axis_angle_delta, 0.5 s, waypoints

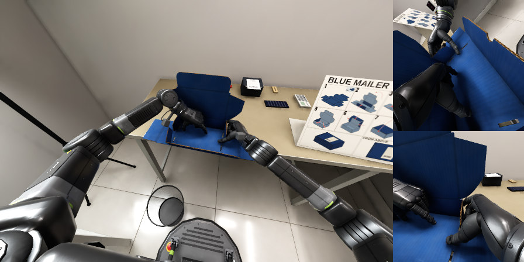R 546 -31 831, 30 69 -66, 95 -13 29, 61, tips 16 -6 124, 16 97 126, 6 44 75, -10 40 66, -22 40 59. L 542 101 814, 15 -1 -99, 1 100 -1, 69, tips 15 12 122, 15 -101 125, 6 -44 75, -10 -40 66, -21 -39 60. Base. Head 10 43. Camera 121 13 1310, 64 13 -76, 17 -98 -2

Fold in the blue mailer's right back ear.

right position: 0.0 0.3 -1.1; rotation: -0.49 -0.84 -0.25 1.4; gripper: 5.9; thumb: -1.0 0.1 -0.1; index: 0.0 -0.3 0.1; middle: 0.0 0.0 0.0; ring: 0.0 0.0 -0.1; little: 0.0 0.0 0.0
left position: 0.0 0.2 -1.1; rotation: 0.61 0.68 0.41 1.2; gripper: 5.4; thumb: 0.3 -0.3 0.0; index: 0.1 0.9 0.2; middle: 0.0 0.0 0.0; ring: 0.0 0.0 0.1; little: 0.1 0.0 -0.1
base: 0.0 0.0 0.0
head: 0.1 0.0
